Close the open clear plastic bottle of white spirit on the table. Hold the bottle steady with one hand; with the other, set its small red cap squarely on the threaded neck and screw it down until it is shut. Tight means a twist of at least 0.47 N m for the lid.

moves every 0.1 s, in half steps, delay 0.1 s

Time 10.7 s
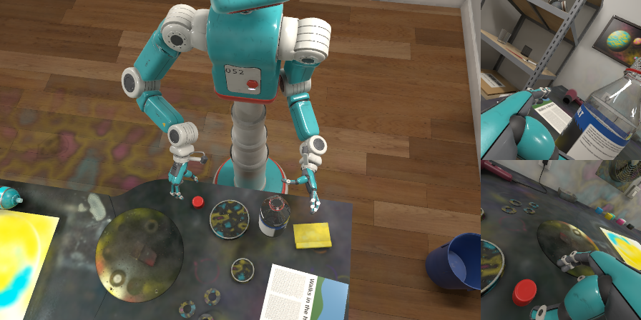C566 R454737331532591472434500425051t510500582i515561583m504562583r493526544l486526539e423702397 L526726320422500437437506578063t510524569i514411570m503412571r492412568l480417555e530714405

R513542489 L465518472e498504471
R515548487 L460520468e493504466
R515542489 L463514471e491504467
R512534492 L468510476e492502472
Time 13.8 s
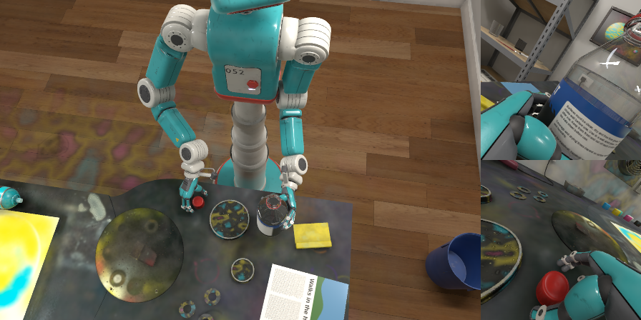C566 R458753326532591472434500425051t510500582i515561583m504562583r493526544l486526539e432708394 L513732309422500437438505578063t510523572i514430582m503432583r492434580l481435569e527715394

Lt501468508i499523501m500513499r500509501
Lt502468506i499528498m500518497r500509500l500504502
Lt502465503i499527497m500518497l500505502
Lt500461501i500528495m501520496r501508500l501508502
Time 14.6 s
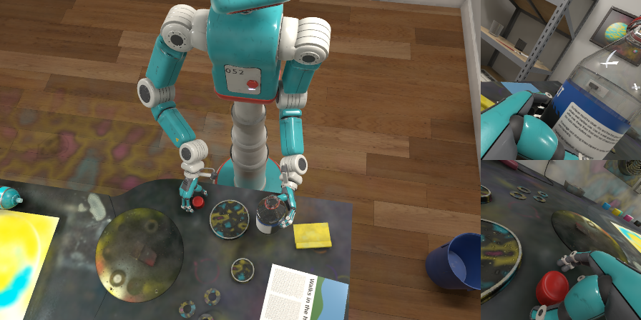C566 R458753326532591472434500425051t510500582i515561583m504562583r493526544l486526539e432708394 L513732309422500437438506578060t511510580i514440583m503440583r492440581l482443572e527715394

Rt500506500i500495500m500495500 L500498502
Ri500495500m500495500
Rt500506500i500495500m500495500
Rt500505500i500495500m500495500
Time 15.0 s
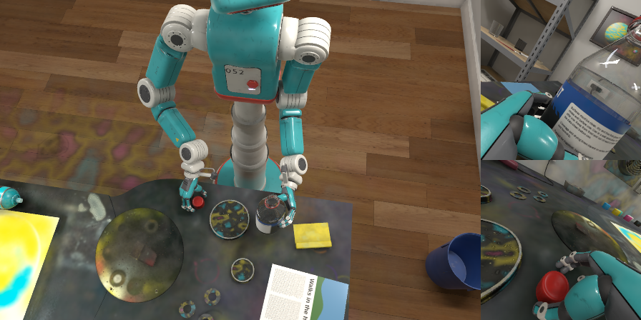C566 R458753326532591472434500425042t510505582i515557583m504557583r493526544l486526539e432708394 L513732310422500437438506578058t510510580i514442583m503442583r491442581l482444572e527715394

Rt500505500i500495500m500495500
Rt500505500i500495500m500495500
Rt500504500i500495500m500495500
Rt500499500i500495500m500499500
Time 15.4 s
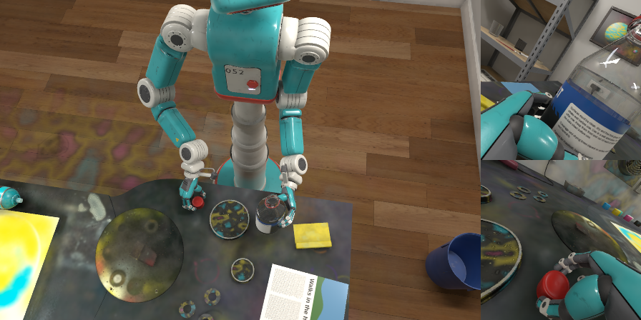C566 R458753326532591472434500425032t510510582i515551583m504552583r493526544l486526539e432708394 L513732310422500437438506578058t510510580i514442583m503442583r491442581l482444572e527715394

Ri500497500
Rt500507499m500497499r500500499
Rt501515498i500497499m500494498r500500498l500500499
Rt501519496i499494498m500492497l500500498 Lt500463500m500514498r501508499
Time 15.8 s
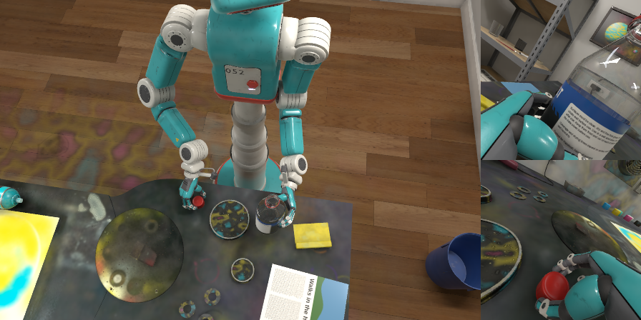C566 R458753326532591472434500425031t510509582i515548583m504551583r493526544l486526539e432708394 L513732309422500437438506578058t510510580i514442583m503442583r491442581l482444572e527715394

Ri499493498r500500498
Ri499492498m500490497r500500498
Rl500500498
Rr500500498
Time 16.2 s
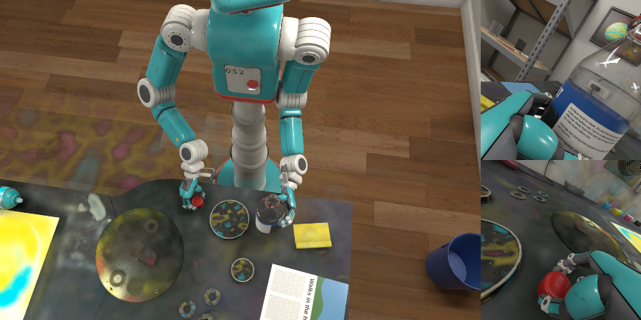C566 R458753326532591472434500425027t510512582i515548582m504550582r493526541l486526537e432708394 L513732309422500437438506578058t510510580i514442583m502442583r492442581l482444572e527715394

Rm499490498
R502488502500494500500
R502472502500486500500r500500498l500500499
R500454500500476500500
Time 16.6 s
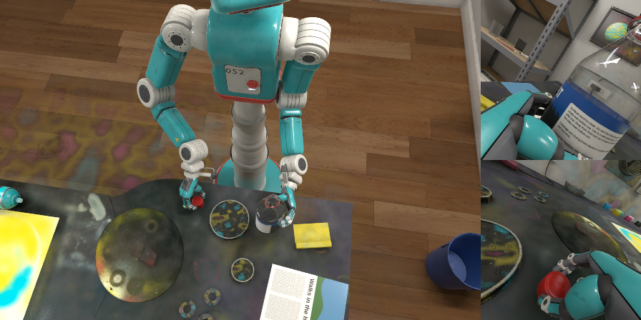C566 R458752326532591473436500424027t510512582i515548582m504550583r494526540l486526536e432708394 L513732309422500437438506578058t510510580i514442583m502442583r492442581l482445572e527715394

R502440500500466500500
R504434501500462500500
R508432500500462500500e458456478
R511432498500462502500
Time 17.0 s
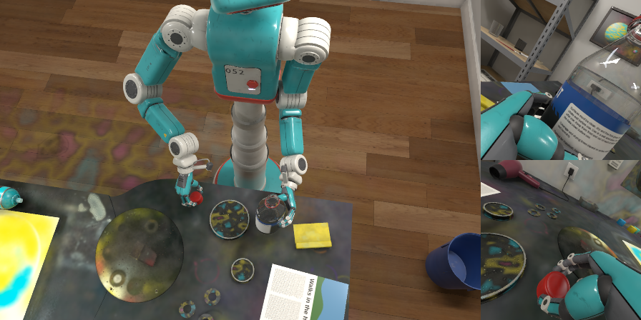C566 R459740326538591481454500411027t510512582i515547582m504550583r494526538l486526535e423701392 L513732310422500437438506578058t510510580i514442583m502442583r492442581l482445572e527715394

R513432497500462502500
R515432497500462500500
R517434496502462500500
R520434492502462500500
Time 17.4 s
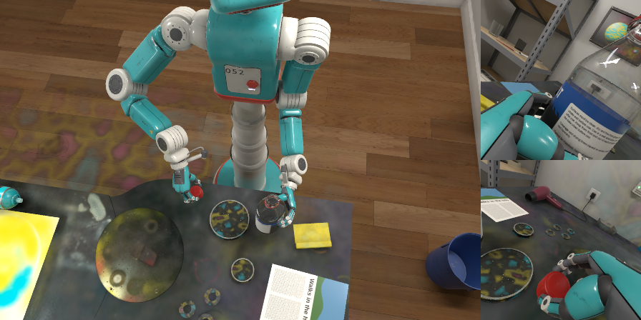C566 R462725325541591492481500402027t510512582i515547582m504550583r494526538l486526535e417692387 L513732309422500437438506578058t510510580i514442583m502442583r492442581l482445572e527715394

R525436491500462500500
R527438490500464500500
R531438489500464500500
R534440487502462500500
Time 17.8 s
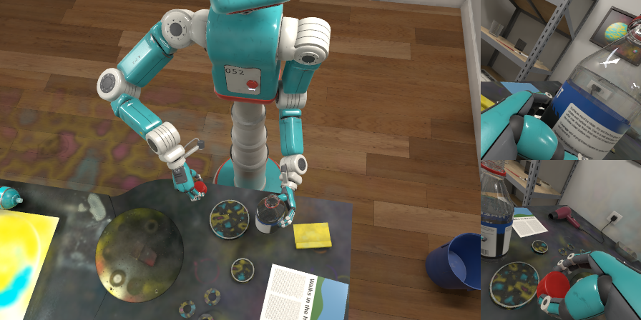C566 R466711322542591503509500400027t510512582i515547582m504550583r494526538l486526535e416686380 L513732309422500437438506578058t510510580i514442583m502442583r492442581l482445572e527715395

R536444484502462500500
R541448481500462500500
R546450479500462500500
R548456478500462502500
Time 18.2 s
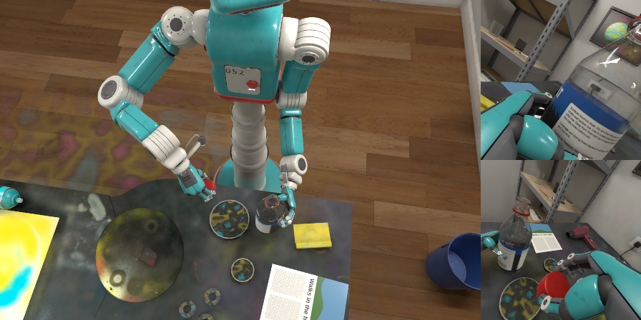C566 R474699319540590516536500407027t510512582i515547582m504550583r494526538l486526535e421681370 L513732309422500437438506578058t510510580i514442583m502442583r492442581l482445572e527715395

R551460475500464502500
R554466471500464500500
R556472470500462500500
R558480468500462500500
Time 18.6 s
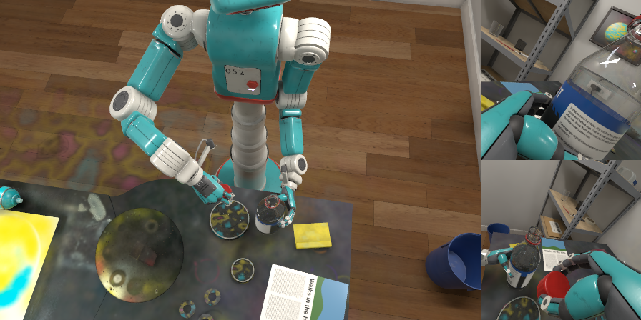C566 R484691312534591526561500421027t510512582i515547582m504550583r494526538l486526535e432675358 L513732309422500437438506578058t510510580i514442583m502442583r492442581l482445572e527715395

R558486468500464502500
R547490474500470502500
R535494481500478500500t499516496i500493499r500501500l500501499
R523498489500484500500
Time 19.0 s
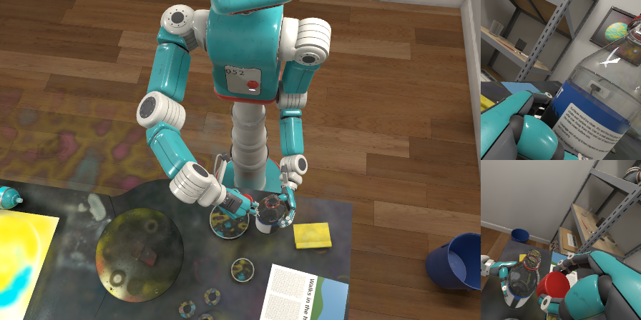C566 R496687305525591534579500439027t510512582i515547582m504550583r494526538l486526535e452667350 L513732309422500437438505578058t510510580i514442583m502442583r492442581l482445572e527715395

R511500498500492500500
hold
hold
Rt502516497m500490497r500501499
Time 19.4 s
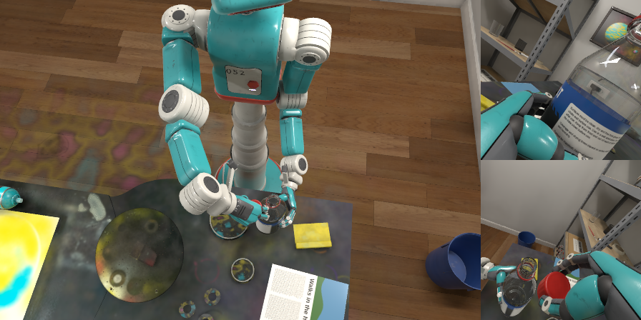C566 R500687303523591535584500446027t509512582i516547583m504550583r494527538l486527534e463660350 L513732309422500437438505578058t510510580i514442583m502442583r492442581l482445572e527715395

hold
R500500510
R509500516498498502500
R521500523495496503500t502517496e482512500
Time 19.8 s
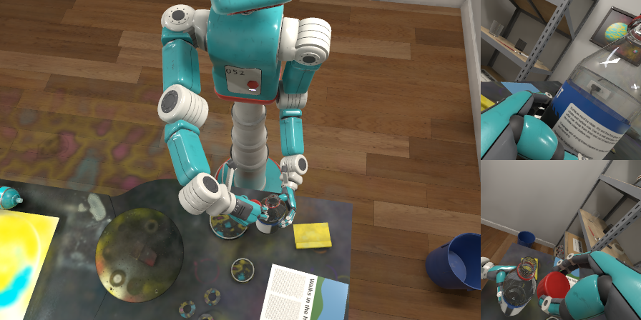C566 R500687303523591535584500445027t509511582i516547583m504550583r494528537l486527534e462661350 L513732309422500437438506578058t510510580i514442583m502442583r492442581l482445572e527715395

R532502530495494503500e484504500
R534506532495494503500e490506500
R528504529496496501500e494504499
R522504521496496501500e500502500
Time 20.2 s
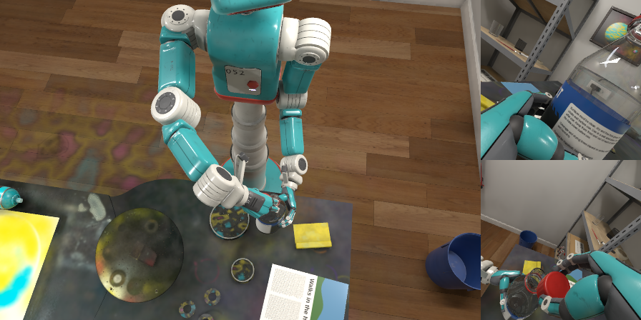C566 R506688308520592533586500449027t510512582i516547583m504550583r494528537l486527534e458663350 L513732309422500437438506578058t510510580i514442583m502442583r492442581l482445572e527715395

R515506516e504500499
R511506515498498502500e502502500
R506506512e502500498
R501506506500498500500e504498501
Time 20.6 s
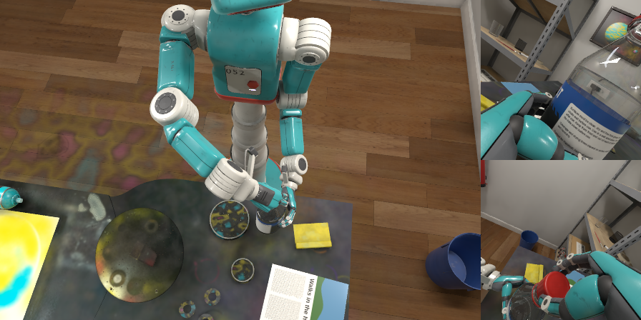C566 R510689310518593532587500450027t510512582i516547583m504550583r494528537l486527534e458663350 L513732309422500437438506578058t510510580i514442583m502443583r492442581l482445572e527715395

R499502504
hold
hold
hold
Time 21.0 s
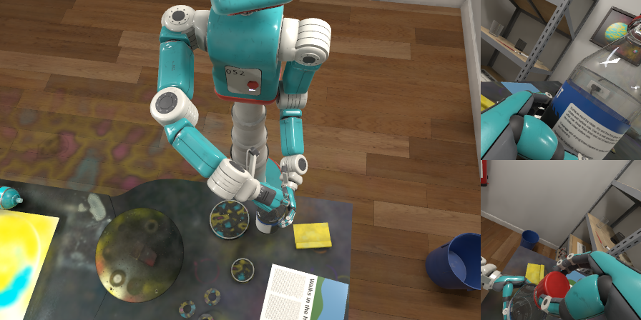C566 R511690311518593532587500451027t510512582i516547583m504550583r494528537l486527534e458663350 L513732309422500437438506578058t510510580i514442583m502443583r492442581l482445572e527716395

hold
R496498507
hold
R496500507
hold
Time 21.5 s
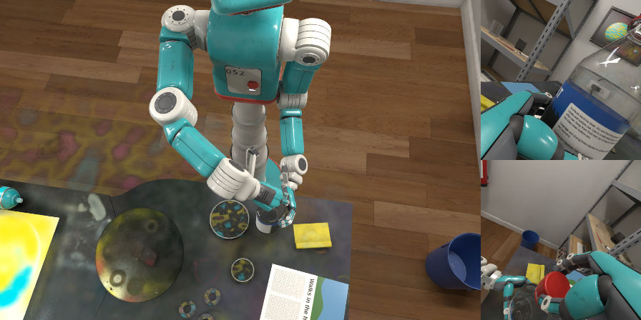C566 R511690311518593532587500451027t510512582i516547583m504550583r494528537l486527534e457663350 L513732309422500437438506578058t510510580i514442583m502442583r492442581l482445572e527716395

Rt503517496i498493499
hold
hold
R500500500
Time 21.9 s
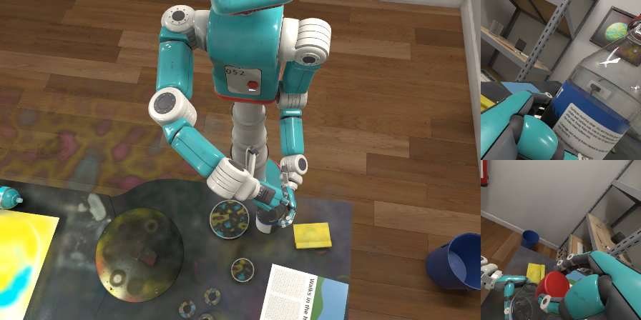C566 R511690311518593532587500451027t512512582i515547583m504550583r494528537l486527534e457663350 L513732309422500437438506578058t510510580i514442583m502443583r492442581l482445572e527716395

R502502498t500517496i499493498
R502504502
R499506504e504496501
R497508503t499517496i500493498e502492500
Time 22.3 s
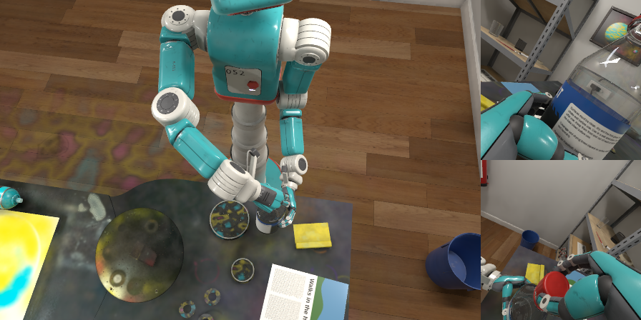C566 R511691310518593532587500451027t512512582i515547583m504549583r494528537l486527534e458664350 L513732309422500437438505578058t510510580i514442583m502443583r492442581l482445572e527716395

R497510505
R497512505
R499512506
R499510506
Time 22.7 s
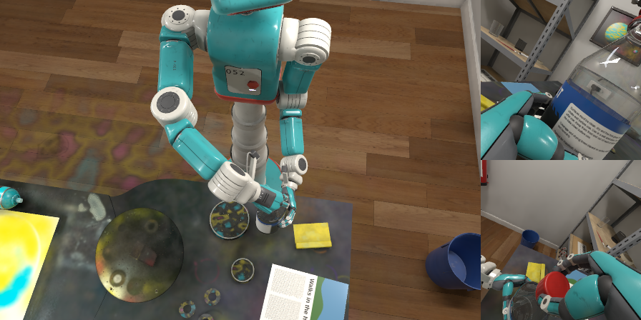C566 R511693310518593532587500451027t511512582i515547582m504550583r494528537l486527534e458663350 L513732309422500437438505578058t510510580i514442583m502442583r492442581l482445572e527715395

R499508506
hold
hold
hold
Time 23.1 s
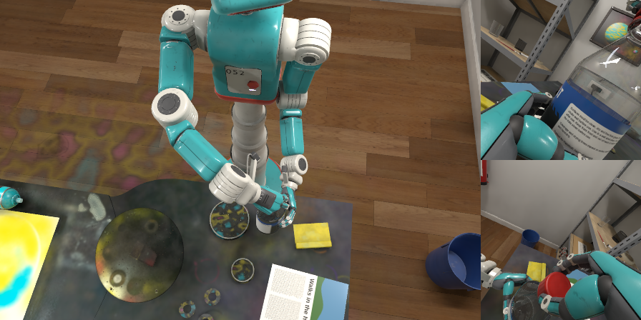C566 R511695310518593532587500451026t511512582i515546582m504550583r494528537l486527534e458664350 L513732309422500437438506578058t510510580i514442583m502443583r492442581l482445572e527715395

R497502503498518500500t499516496i499495499
R495502503498538500500e463488500
R493502503498552502500
R495502503500562500500
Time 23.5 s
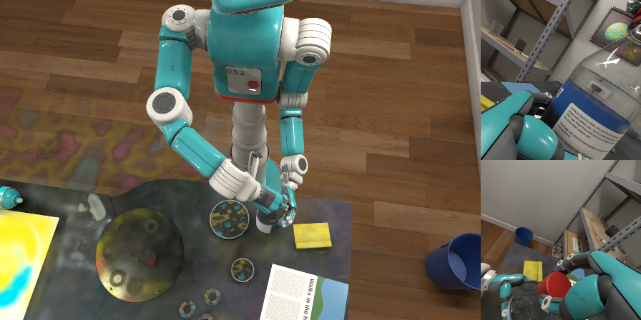C566 R511695310522593528580500440026t510512582i515546582m504550583r494528537l486527534e454663350 L513732309422500437438505578058t510510580i514442583m502443583r492443581l482445572e527715395

R497502505498566498500
R497504505498568498500
R497504503498568500500
R497502503498568500500
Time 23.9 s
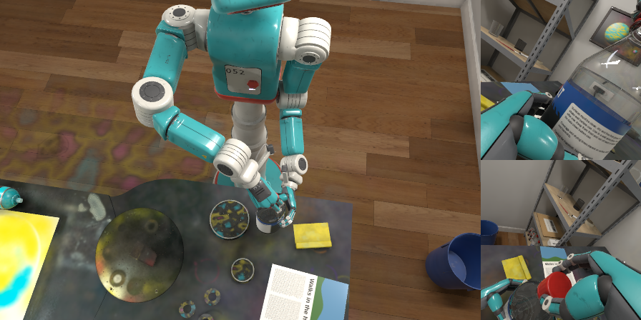C566 R511695310532593516545500411026t509513582i515546582m504551583r494528537l486527534e448656351 L513732310422500438438506578058t510510580i514443583m502443583r492442581l482445572e527715395

R497502503498568498500t502515496m500489497
R498502502497568497500
R498502502496568499500e535492498
R497500503498568500500
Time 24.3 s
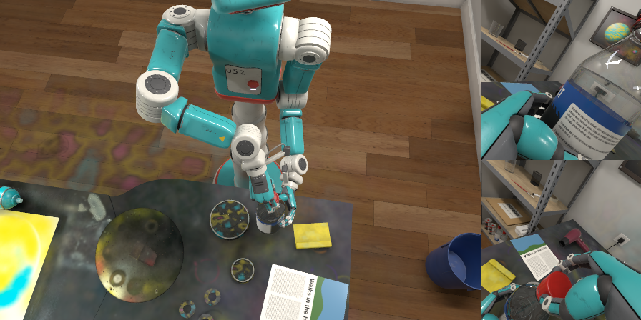C566 R511695310536593499497500400026t510513582i515547582m505550583r494528537l486527534e451652351 L513732310422500438438506578058t510510580i514443583m503443583r492442581l482444572e527715394

R499500504498568498500e540516497
R499498504497568497500e542536495
R499498504497568497500e548542496
R499498506498566500500e551544503
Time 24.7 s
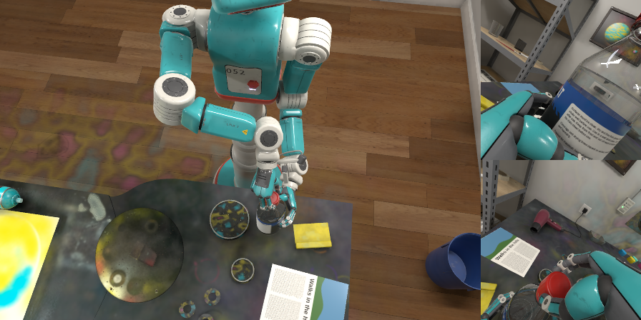C566 R511695310531593482450500413026t510513582i515547582m505551583r494528537l486527534e460654350 L513732309422500438438506578058t510510580i514443583m503443583r492442581l482444572e527715394

R499498506498556500500
R499498506498544500500
R497498505498526500500
R497498505500510500500
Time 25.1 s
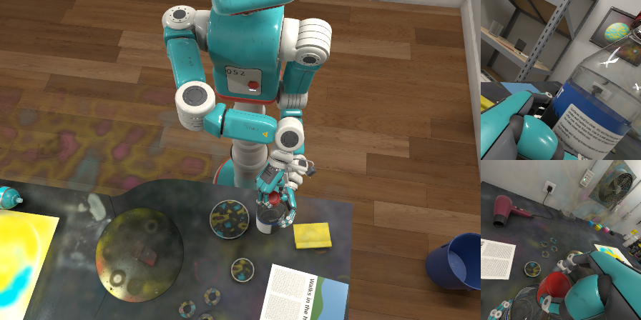C566 R511696310521593471419500441026t510513582i515547583m505551583r494528537l486527534e470660351 L513732309422500438438506578057t510510580i514443583m503443583r492442581l482444572e527716395

hold
Rt503515497i499494499
hold
Lt502463499i499523496r500507500l499502500
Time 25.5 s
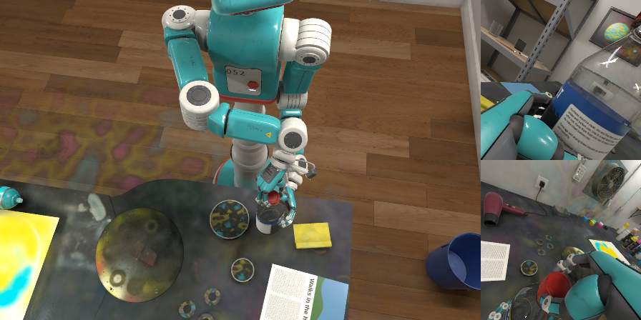C566 R511696310520593470417500445026t510513582i515547583m505551583r494528537l486527534e471660351 L513732309422500438438506578057t510510580i514443583m503443583r492442581l482444572e527716395

R498496502
hold
Lm501514497l499503501
hold
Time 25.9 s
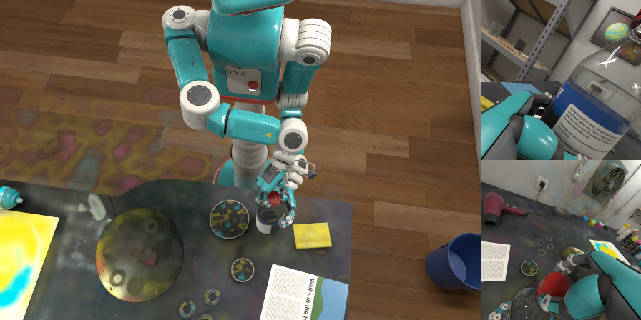C566 R511696309520593470417500445026t511512582i515547583m505550583r494528537l486527534e472660351 L513732309422500438438506578057t510509580i514442583m503442583r492442581l481444572e527716395

hold
Rt500508499i500497500m500495499 Ll501502500
Rt500501500i500501500m500500501
Rt500498500i500502500m500502500
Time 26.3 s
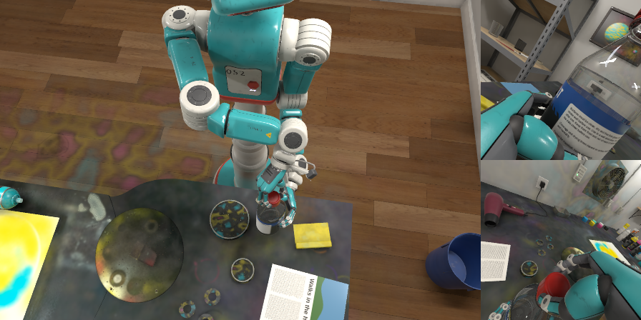C566 R511696309520593470417500445027t511512582i515547583m505550583r494528537l486527534e472660351 L513732309422500437438506578057t510509580i514442583m503442583r492442581l481444573e527716395

Rt500496500i500504500m500504500
Rt500490500i500512500m500510499r500500501l500500501
Rm500508499r500498502l501498502
Rt499494500r500499504l500499503
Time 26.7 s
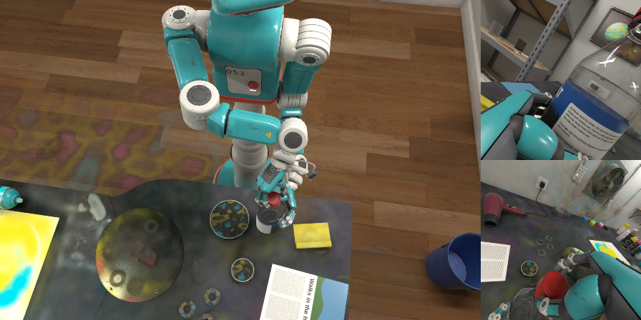C566 R511695309519593470417500445037t511507582i516552583m505555583r494528537l485527534e471660351 L513732309422500437437506578057t510509581i514442583m503442583r492442581l482444572e527716395

Rt499499500m499501500
R497500503495494497500i500500499r500500502l500500502
R497502503488484491500r500500503l500500503
R495502505481472483500e451516491
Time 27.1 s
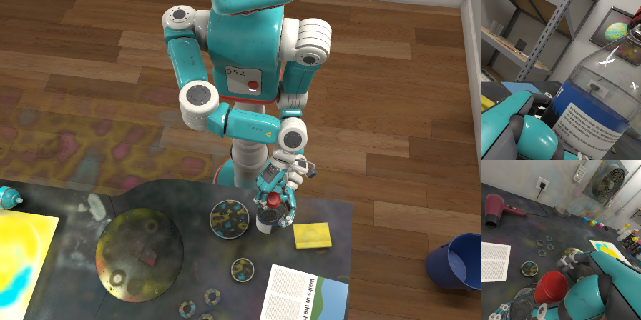C566 R511695309521593469418500443048t510502582i516560583m504560583r494527541l486526537e471660351 L513732309422500437438506578057t511509581i513442583m503442583r492442581l482444572e527716395

R495502505477462476500
R495502503475454474500
R495504503478448470500
R497504503482444469500
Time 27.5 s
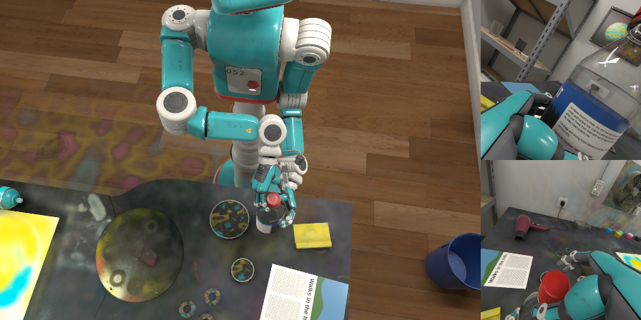C566 R511696309544582463435500424048t510502582i516560582m504560583r494527543l486526539e457664350 L513732309422500437438506578057t511509581i513442583m503442583r492442581l482444572e527715395

R498504502485442468500
R500504502487440466500
R500504502492438463500
R502504502498434465500
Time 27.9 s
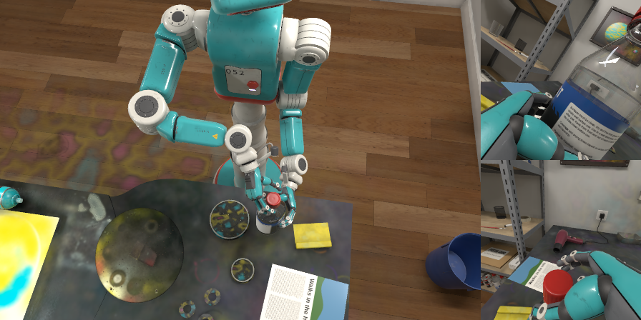C566 R511697309574563479473500404048t510502582i516560582m504560583r494527543l486526539e441670353 L513732309422500437438506578057t511509581i513442583m503442583r492442581l482444572e527715395

R503504503502432464500
R502502500505434460500e529450482
R501498496509434461500
R502498502513436468500
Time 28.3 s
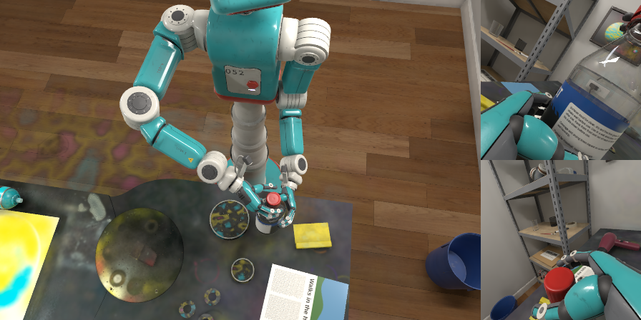C566 R512697310590539519520500402048t510502582i516560582m504560583r494527543l486526539e439666353 L513732309422500437438506578057t511509581i513442583m503442583r492442581l482444572e527715395

R503496505512450476500
R503498507510462484500
R502498509506476491500
R500498508503490497500
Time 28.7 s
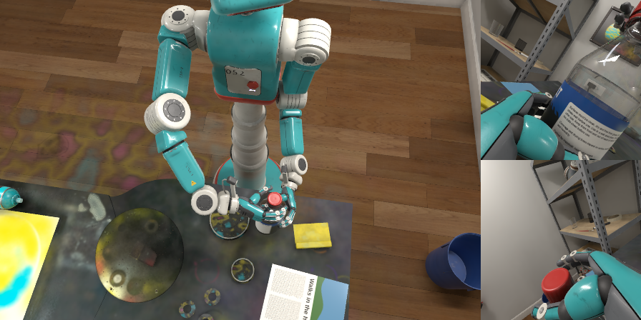C566 R512696310582519554555500417048t510502582i516560582m504560583r494527543l486526539e454669350 L513732309422500437438505578057t511509581i513442583m503442583r492442581l482445572e527715395

hold
Lt499463499m500514498l501503500
hold
Rr499500501
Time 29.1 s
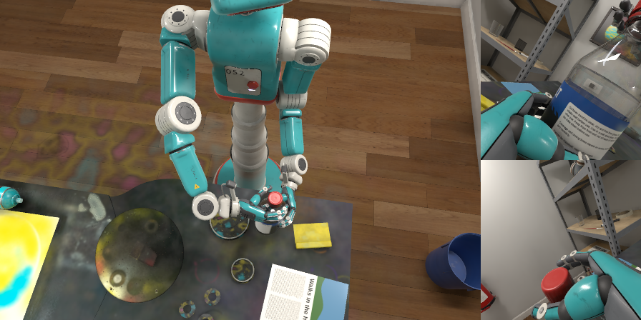C566 R512696310579517558559500419048t510502582i516560582m504560583r494527543l486526539e458671351 L513732309422500437438506578057t511509581i513442583m503442583r492442581l482445572e527715395

R500496508
R500496510
Rr500500501
hold
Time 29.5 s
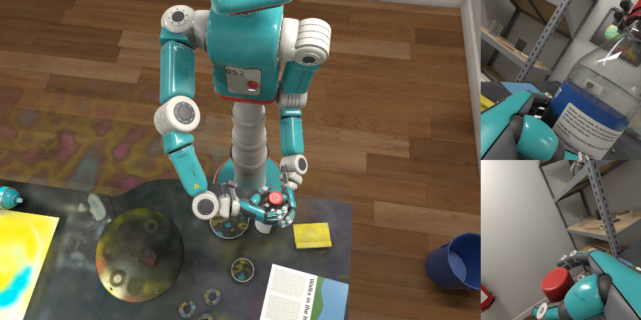C566 R512696311579517558559500419048t510502582i516560582m504560583r493527544l485526539e457671350 L513732309422500437438506578057t511509581i513442583m503442583r492442581l482445572e527715395

hold
Rt500503500i500493501m500495500 L500498502
Rr500500499
Rt500503500i500494500m500495500
